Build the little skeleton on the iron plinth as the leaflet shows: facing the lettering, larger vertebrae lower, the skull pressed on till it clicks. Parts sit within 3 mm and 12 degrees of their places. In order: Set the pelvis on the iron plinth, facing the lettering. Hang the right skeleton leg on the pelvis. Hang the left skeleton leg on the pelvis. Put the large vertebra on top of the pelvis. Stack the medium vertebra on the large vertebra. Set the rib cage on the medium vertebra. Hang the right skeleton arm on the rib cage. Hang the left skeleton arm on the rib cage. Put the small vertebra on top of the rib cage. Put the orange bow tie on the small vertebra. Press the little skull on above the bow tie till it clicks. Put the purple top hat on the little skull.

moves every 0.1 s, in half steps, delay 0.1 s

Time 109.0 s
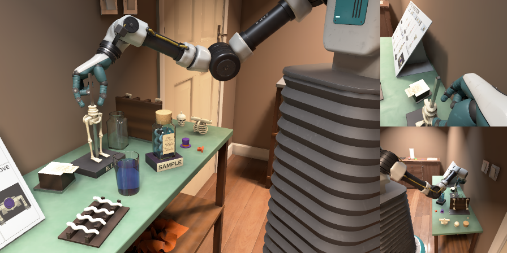C520 R432562461514592462408497461019t515523624i515571626m506543574r490540566l479540559e523538504

hold
R502496502
Rl501500500
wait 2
R504496501t500499500i499501500
R508496503504506503500t500487500i499513500
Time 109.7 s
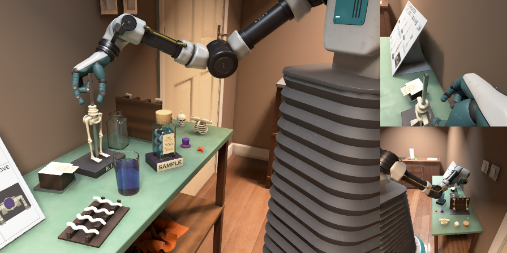C520 R430561464514591462408497461019t515523624i515571626m506543574r490540566l479539559e523537505

R513494508508512503500t500475500i500524500
R527492519511518504500t500471500i500528499
R541490533515524505500
R560486553519528505500
R576482566522532504500
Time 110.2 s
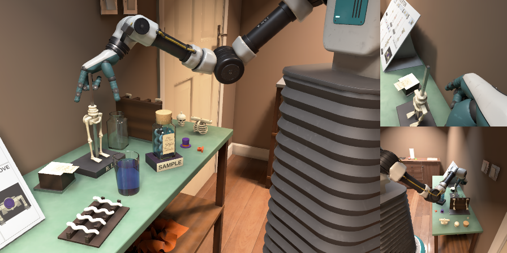C520 R437560471505595470403497476066t515491624i515602625m506543574r490540566l479539559e531544510

R587478574522534502500
R591476572524536502500
R592474568524536500500
R593476562525536498500
R594480556525534496500
